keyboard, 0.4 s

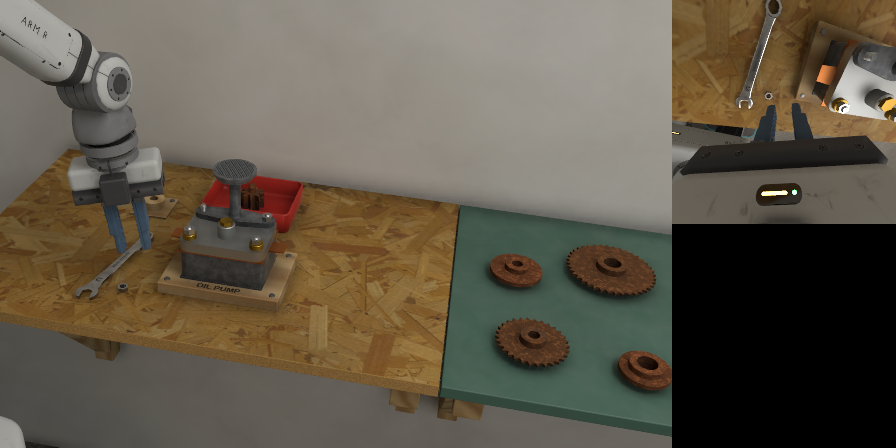R -234 606 898, 13 99 -2, 98 -13 14, 21. Camera 685, 3 53 85, 100 -6 0

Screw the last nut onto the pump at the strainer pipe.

> a14 f16 s3 k7 q41
